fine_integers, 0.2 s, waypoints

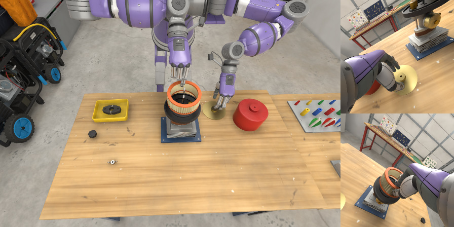R 519 -2 236, 18 0 -98, 98 0 18, 0, tips 15 38 125, 16 57 126, 7 45 63, -10 43 56. L 458 174 52, 0 -14 -99, -100 -1 0, 44, tips 15 -17 124, 24 -76 125, 6 -76 125, -10 -40 66. Base. Camera 939 -57 631, -59 2 -81, 3 100 1
51905,-161,23628,21244,21342,1916,0,1530,3774,12454,1593,5693,12560,681,4515,6260,-987,4266,5629,45792,17364,5226,21547,-21383,1475,4380,1501,-1733,12421,2372,-7622,12524,642,-7604,12513,-982,-4034,6586,0,0,0

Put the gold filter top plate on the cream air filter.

51916,-164,23270,21240,21335,1934,0,1750,4864,12124,1781,4553,12165,678,4512,6243,-983,4192,5662,45782,17335,5259,21546,-21384,1477,4393,1514,-1713,12422,2371,-7670,12519,644,-7594,12516,-980,-4034,6596,-6,-24,-5
